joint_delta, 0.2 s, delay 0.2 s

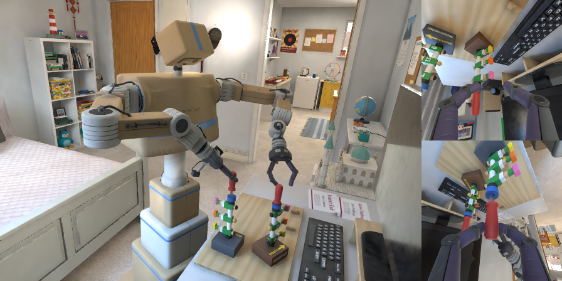R joints 88 37 -90 121 -45 -13 9, 388 -34 1038, 26 66 -70, -93 36 0, 17, tips 0 -17 145, 0 16 146. L joints 83 53 -99 116 -32 -22 6, 472 175 983, 54 -48 -70, 66 75 0, 41, tips 0 29 146, 0 -29 147. Torso joints 557. Base. Camera 939 -695 1464, -67 66 -33, 69 72 5

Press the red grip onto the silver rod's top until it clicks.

R492500480492523493480485t500530484i500458473 L499500500499502500499499t500499500i500500500 T501 B500500500
